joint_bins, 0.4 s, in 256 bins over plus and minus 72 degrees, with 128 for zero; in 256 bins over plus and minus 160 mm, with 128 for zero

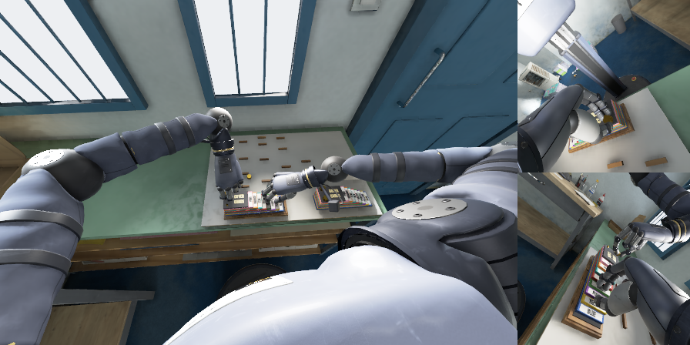R joints 28 81 -66 129 109 -19 -60, 336 -174 63, 12 32 -94, 31 89 34, 15, tips 15 32 124, 24 62 125, 6 62 125, -10 40 66, -21 39 59. L joints 82 1 -97 74 117 -99 -118, 403 -39 104, 0 1 -100, 98 -20 0, 9, tips 15 -33 124, 24 -59 125, 6 -56 125, -10 -42 56, -22 -42 51. Torso joints 696. Base. Head -23 55. Camera 115 -30 597, 53 -22 -82, -39 -92 0

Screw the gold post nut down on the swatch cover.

128 128 128 128 128 128 128 51 128 128 128 128 128 128 128 128 128 128 128 128 128 128 128 127 132 130 131 129 133 135 20 127 139 132 129 123 130 128 123 130 128 128 128 128 128 128 128 128 128 128 128 128
